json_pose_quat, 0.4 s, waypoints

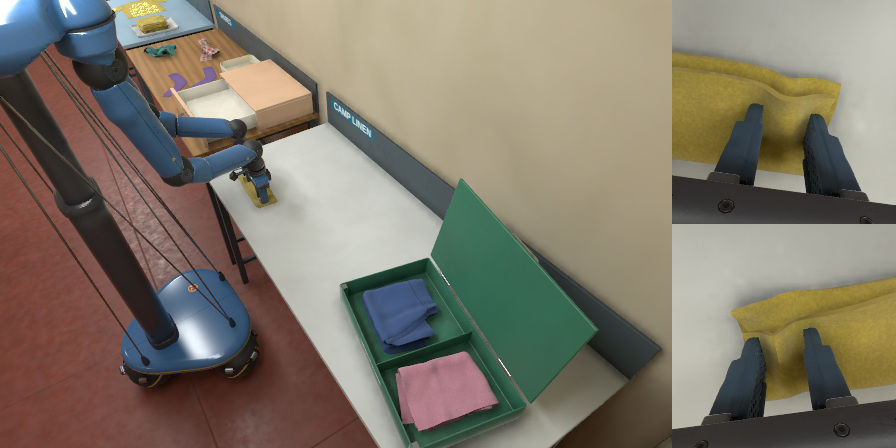R 441 -88 22, 1 1 -100, 11 99 1, 33. L 459 70 23, 1 0 -100, 11 99 0, 35. Base. Camera -20 -1311 1111, 39 60 -70, 81 -58 -4
{"right": {"position": [0.441, -0.088, 0.022], "rotation": [0.003, 0.055, 0.998, 0.003], "gripper": 0.033}, "left": {"position": [0.459, 0.070, 0.023], "rotation": [0.003, 0.057, 0.998, 0.001], "gripper": 0.035}, "base": [0.000, 0.000, 0.000]}

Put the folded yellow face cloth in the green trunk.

{"right": {"position": [0.441, -0.086, 0.019], "rotation": [-0.001, 0.055, 0.998, 0.002], "gripper": 0.021}, "left": {"position": [0.460, 0.067, 0.020], "rotation": [0.000, 0.057, 0.998, 0.000], "gripper": 0.025}}
